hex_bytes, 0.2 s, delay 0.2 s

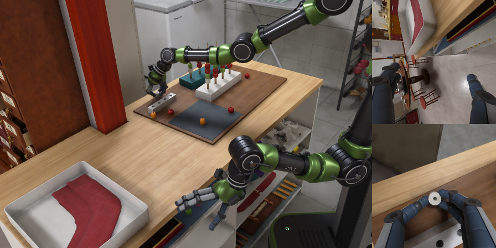R -195 822 1507, -13 92 36, 85 -9 52, 16, tips 0 -17 144, 12 17 146, -12 14 146. L -13 759 659, -78 60 -20, 58 80 15, 126, tips 0 75 145, 12 -74 147, -12 -74 147. Base. Camera 861, -3 56 83, 100 6 0

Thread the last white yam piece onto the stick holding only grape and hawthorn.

8819846C27A87E98E2FF48008107FA8007F38008007ED7F4800800800800800800000800800800800800800800800800800800800
